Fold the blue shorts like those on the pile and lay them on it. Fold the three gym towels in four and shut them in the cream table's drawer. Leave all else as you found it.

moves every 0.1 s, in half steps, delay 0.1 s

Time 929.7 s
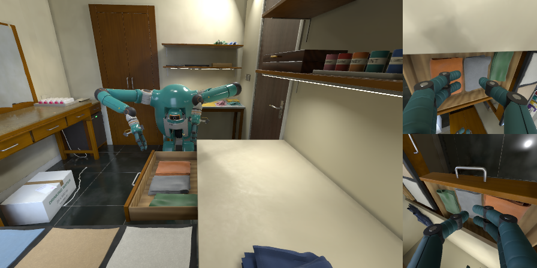C521 R417615497539578451504552585006t500490645i512513646m488513646e334550567 L490602501488593464501464407032t500525645i512476646m488476647e559537562

R458534509478490487500i500496500m500495500 L538478519490500502500
R464540509478488487500i500496500m500495500 L538478521492502502500
R466540507478488487500i500496500m500495500 L538478519492502500500
R468542507478486487500i500496500m500496500 L536478519492500500500
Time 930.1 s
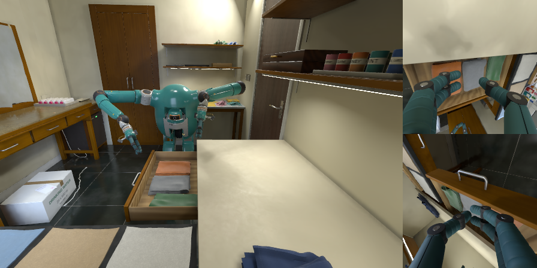C521 R407623499552563442504566575000t500494645i512508646m488507647e325555577 L499597506486589457501457410032t500525645i512476646m488476647e568536571

R474546507480484488500t500507497i500496498m500496498 L534478519492500502500
R480550506482484490500t500517491i500489494m500489494 L534480517492502502500e529490547
R486550506484484490500t500525484i500482490m500481489 L534482517492502502500e527492547
R486548506484484490500t500518489i500486493m500486493 L532480517492500502500
